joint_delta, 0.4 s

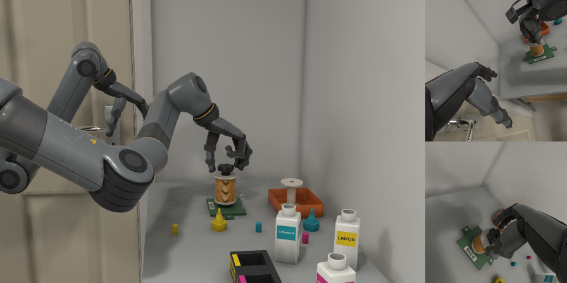R joints 46 32 -42 96 24 -87 58, 660 -98 965, 0 0 -100, 99 -11 0, 57, tips 17 10 124, 27 84 125, 6 84 125, -13 40 67. L joints 22 -3 -21 128 -12 -115 20, 492 112 1035, 0 0 -100, -100 0 0, 96, tips 17 13 122, 29 -106 123, 6 -107 125, -18 -107 121. Torso joints 656. Base. Camera 48 -1073 1300, 49 84 -23, 86 -51 0

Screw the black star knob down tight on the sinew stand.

R493544513515603588340490t500505500i500495500m500495500r500500500 L498501500500500503500500 T501 B500500500
